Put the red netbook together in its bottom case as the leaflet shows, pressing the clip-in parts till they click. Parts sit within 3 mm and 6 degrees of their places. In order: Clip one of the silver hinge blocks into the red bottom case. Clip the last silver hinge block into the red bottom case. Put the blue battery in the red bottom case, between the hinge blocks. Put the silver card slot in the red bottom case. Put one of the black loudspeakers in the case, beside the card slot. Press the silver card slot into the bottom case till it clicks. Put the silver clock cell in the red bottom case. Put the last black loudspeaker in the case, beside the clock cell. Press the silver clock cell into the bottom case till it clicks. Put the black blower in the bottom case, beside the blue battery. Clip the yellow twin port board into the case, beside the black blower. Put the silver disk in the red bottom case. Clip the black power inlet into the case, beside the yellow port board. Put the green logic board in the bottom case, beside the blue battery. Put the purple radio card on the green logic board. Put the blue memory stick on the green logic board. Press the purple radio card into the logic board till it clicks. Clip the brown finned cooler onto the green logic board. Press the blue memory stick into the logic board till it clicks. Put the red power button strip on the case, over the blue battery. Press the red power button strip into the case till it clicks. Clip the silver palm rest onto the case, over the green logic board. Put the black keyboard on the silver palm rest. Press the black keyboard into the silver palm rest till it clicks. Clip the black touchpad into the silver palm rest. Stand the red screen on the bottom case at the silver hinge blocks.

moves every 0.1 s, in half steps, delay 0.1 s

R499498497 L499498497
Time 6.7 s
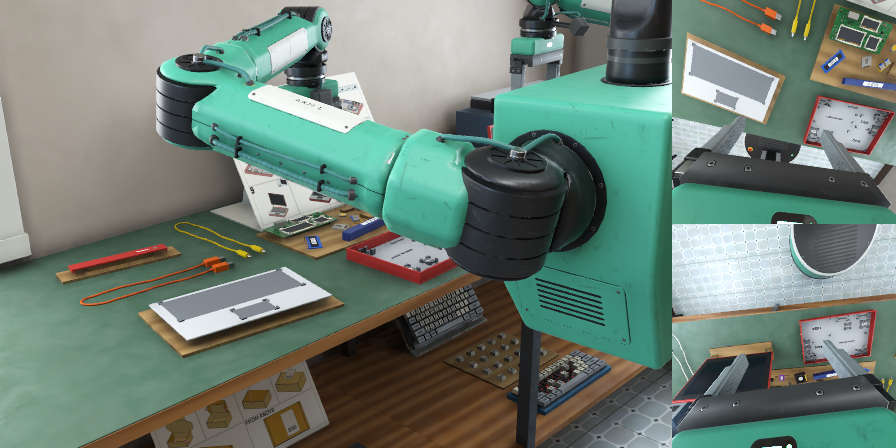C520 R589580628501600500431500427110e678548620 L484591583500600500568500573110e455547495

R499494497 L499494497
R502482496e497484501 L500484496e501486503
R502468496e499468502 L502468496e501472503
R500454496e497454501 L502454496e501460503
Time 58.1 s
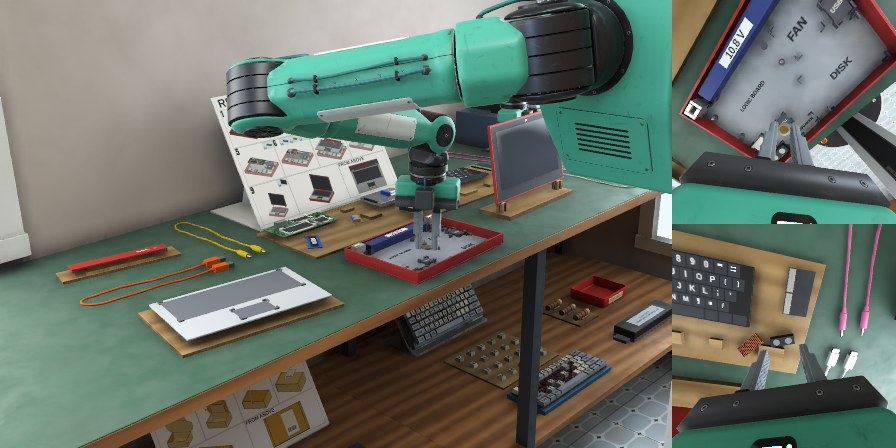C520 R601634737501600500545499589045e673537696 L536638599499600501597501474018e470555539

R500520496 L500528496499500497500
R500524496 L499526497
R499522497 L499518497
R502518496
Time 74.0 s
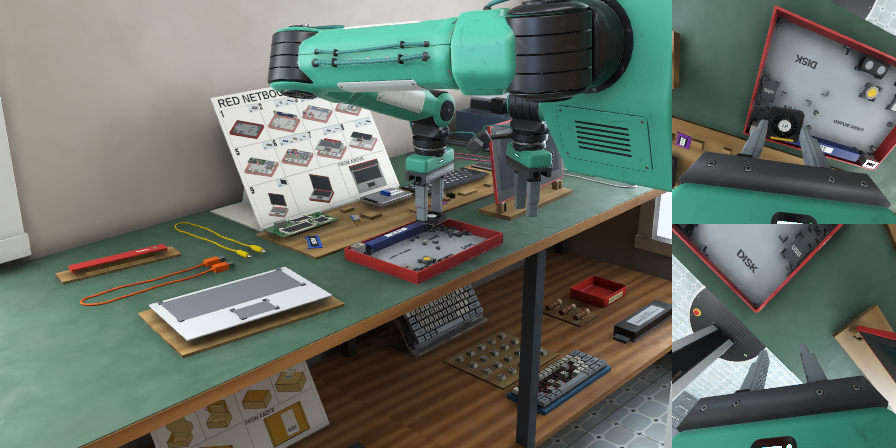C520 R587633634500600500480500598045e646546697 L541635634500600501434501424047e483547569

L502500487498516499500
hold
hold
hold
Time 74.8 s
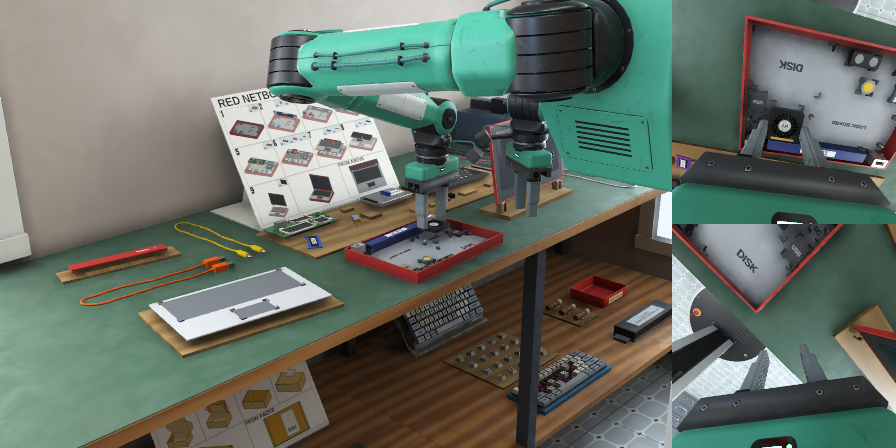C520 R587633634500600500480500598045e646546697 L542640632500600500429500429047e483549568

L501518498
L501514498e504506504
L501512498
L501510498
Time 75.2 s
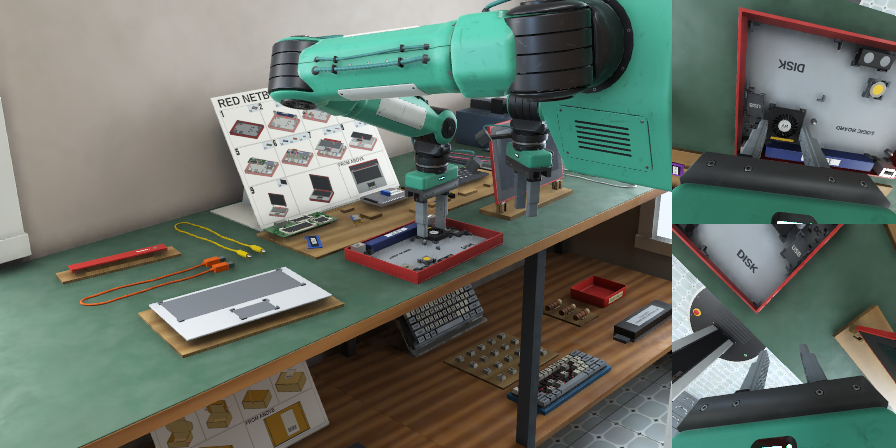C520 R587633634500600500480500598045e646546697 L542643632501600501429501429047e483551569

hold
L499502497
hold
hold
L501498498
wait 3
L499498497500500500510
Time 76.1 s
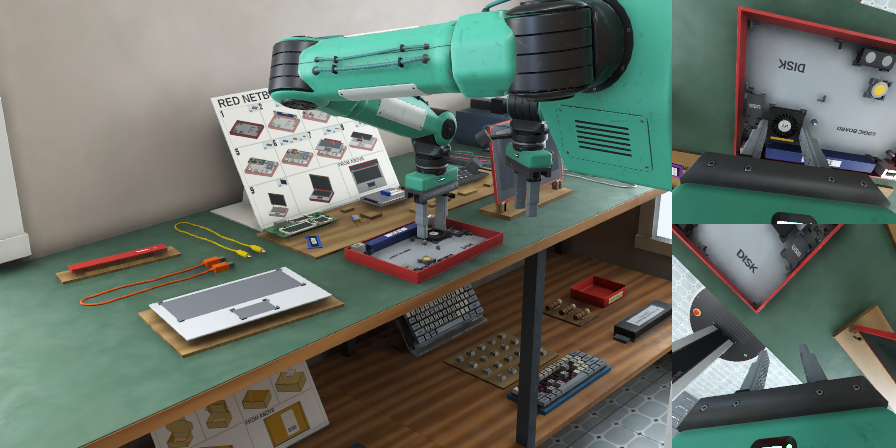C520 R587633634500600500480500598045e646546697 L542643632501600501429501429047e483551569

L499500497500500500504
hold
L501486498
L502470496
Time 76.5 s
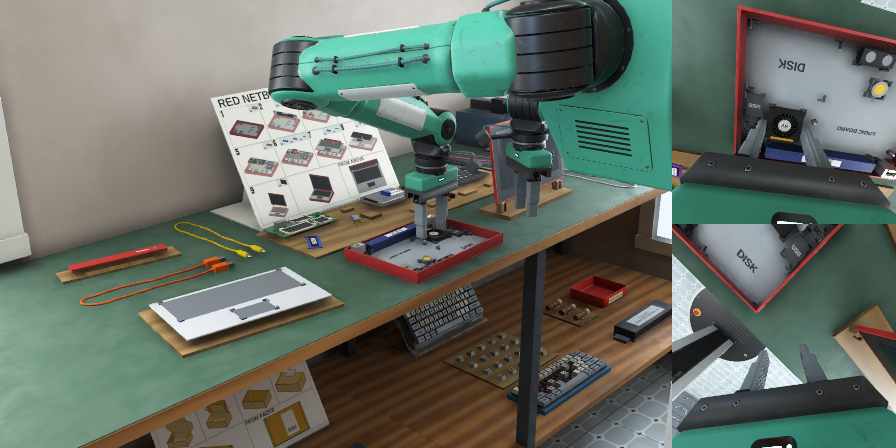C520 R587633634500600500480500598045e646546697 L542643632501600501429501429051e483550568

L499452493
R498498499500500500494 L495444484
R485498503 L487456460
R465500507 L478480433
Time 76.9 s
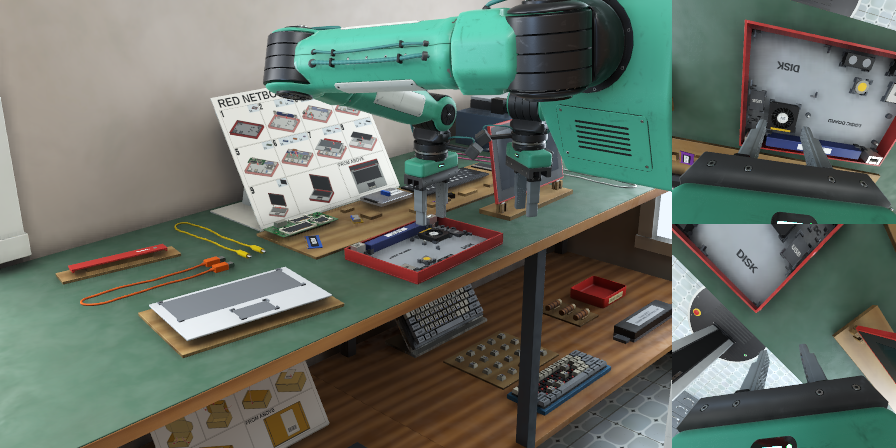C520 R586633635500600500480500598039e646546697 L541633630501600501429501429051e480545564

R436500515 L471496416e465488437
R412500523 L469504410e466488434
R401502528 L470506418497498501500e470494435
R398502529502500501500 L474504431
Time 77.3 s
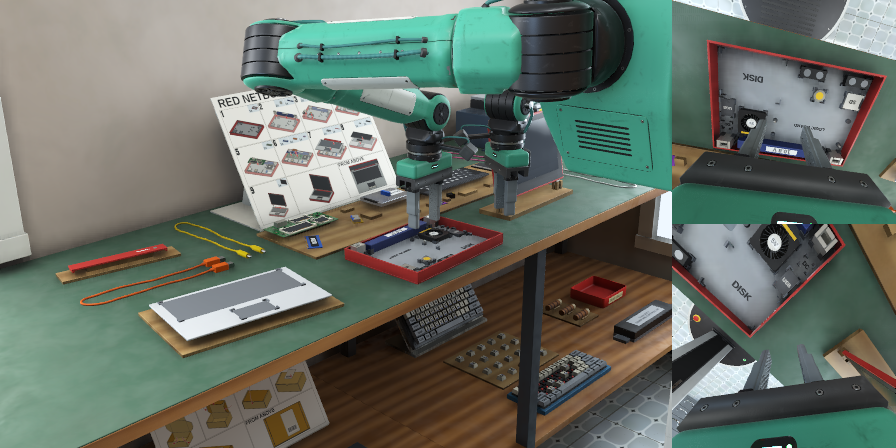C520 R571634639501600500480500598039e634545695 L535633613500600501429501429051e472542550

R398502529 L483502449
R398502529 L491502464
R397502531 L497502480
R397500531e433508473 L499500493
